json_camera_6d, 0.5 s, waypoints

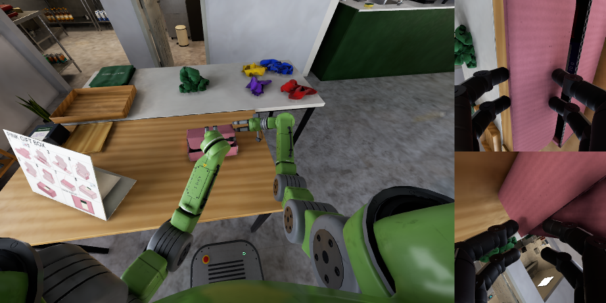R 53 -141 833, -81 -3 58, -57 24 -78, 25, tips 18 -20 147, 18 21 147, -18 20 147, -18 -20 146. L -71 -60 721, -14 -19 97, 12 97 21, 46, tips 19 31 147, 18 -31 147, -18 -31 146, -18 31 147. Base. Camera 1478, 0 -59 -80
{"right": {"position": [0.053, -0.141, 0.833], "rotation": [0.117, 0.970, 0.211, -0.571, 0.239, -0.785], "gripper": 0.025, "thumb": [0.018, -0.020, 0.147], "index": [0.018, 0.021, 0.147], "middle": [-0.018, 0.020, 0.147], "ring": [-0.018, -0.020, 0.146]}, "left": {"position": [-0.071, -0.060, 0.721], "rotation": [0.983, -0.145, 0.113, 0.120, 0.971, 0.206], "gripper": 0.046, "thumb": [0.019, 0.031, 0.147], "index": [0.018, -0.031, 0.147], "middle": [-0.018, -0.031, 0.146], "ring": [-0.018, 0.031, 0.147]}, "base": [0.000, 0.000, 0.000]}

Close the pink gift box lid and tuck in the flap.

{"right": {"position": [0.054, -0.142, 0.832], "rotation": [0.118, 0.970, 0.211, -0.583, 0.240, -0.776], "gripper": 0.021, "thumb": [0.018, -0.020, 0.147], "index": [0.018, 0.017, 0.147], "middle": [-0.018, 0.021, 0.147], "ring": [-0.018, -0.020, 0.146]}, "left": {"position": [-0.070, -0.037, 0.730], "rotation": [0.984, -0.141, 0.111, 0.125, 0.982, 0.139], "gripper": 0.045, "thumb": [0.019, 0.032, 0.146], "index": [0.018, -0.030, 0.147], "middle": [-0.018, -0.029, 0.146], "ring": [-0.018, 0.030, 0.147]}, "base": [0.000, 0.000, 0.000]}
